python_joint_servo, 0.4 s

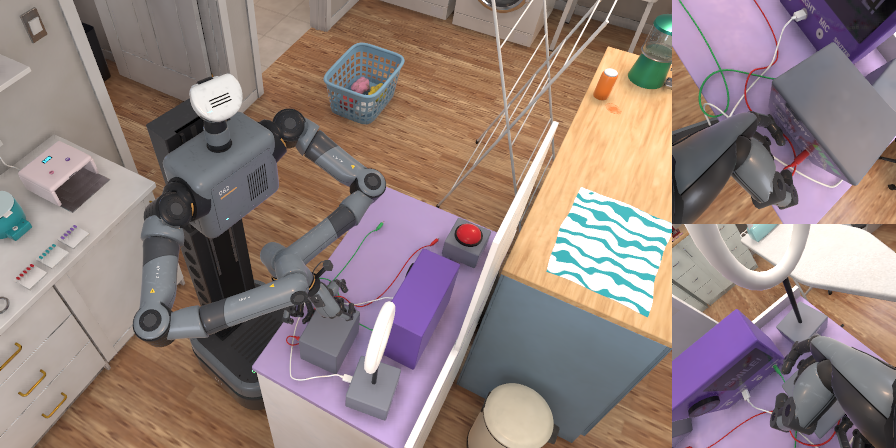R joints 51 58 -47 114 -116 64 -58, 519 2 1071, 6 82 -58, 69 -45 -57, 15, tips 17 25 108, 26 69 109, 6 44 75, -13 41 67. L joints 62 28 -79 111 -142 83 20, 405 -100 922, 45 -66 -60, -11 -70 70, 20, tips 17 -24 108, 27 -77 108, 6 -44 74, -13 -40 66. Torso joints 727. Base. Camera 1040 -645 2421, -41 47 -78, 75 67 1
right.servo_j([0.882, 1.011, -0.821, 1.982, -2.026, 1.123, -1.004])
right.gripper.move(0.015)
right.move_thumb(0.017, 0.025, 0.108)
right.move_index(0.026, 0.069, 0.109)
right.move_middle(0.006, 0.044, 0.075)
right.move_ring(-0.013, 0.041, 0.067)
left.servo_j([1.080, 0.495, -1.378, 1.946, -2.472, 1.450, 0.346])
left.gripper.move(0.020)
left.move_thumb(0.017, -0.024, 0.108)
left.move_index(0.027, -0.077, 0.108)
left.move_middle(0.006, -0.044, 0.074)
left.move_ring(-0.013, -0.040, 0.066)
torso.move(0.727)
base.move(0.000, 0.000, 0.000)

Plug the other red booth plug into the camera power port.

right.servo_j([0.886, 1.013, -0.817, 1.984, -2.019, 1.128, -1.006])
right.gripper.move(0.016)
right.move_thumb(0.017, 0.024, 0.108)
right.move_middle(0.006, 0.045, 0.075)
left.servo_j([1.085, 0.499, -1.374, 1.962, -2.466, 1.465, 0.352])
left.gripper.move(0.016)
left.move_index(0.026, -0.069, 0.109)
left.move_middle(0.006, -0.044, 0.075)
